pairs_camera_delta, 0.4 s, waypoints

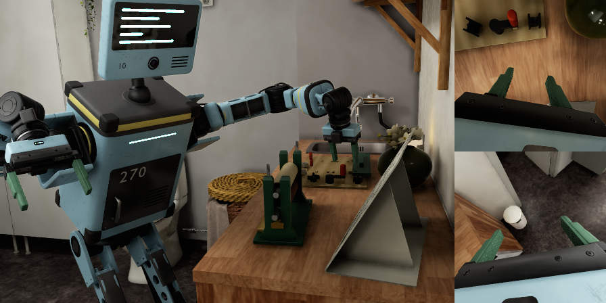R -322 81 857, 49 78 -38, -76 18 -62, 110. L 392 23 1512, 23 89 40, 77 9 -63, 62. Base. Camera 1381, -6 -98 -21

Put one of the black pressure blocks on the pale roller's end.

R: position x=+0 y=-1 z=+0 rotation rx=-0.1 ry=+0.0 rz=+0.0 | L: position x=+72 y=+9 z=+101 rotation rx=+2.8 ry=-17.2 rz=-6.1 | base forward=+0 left=+0 turn_left=+0.0
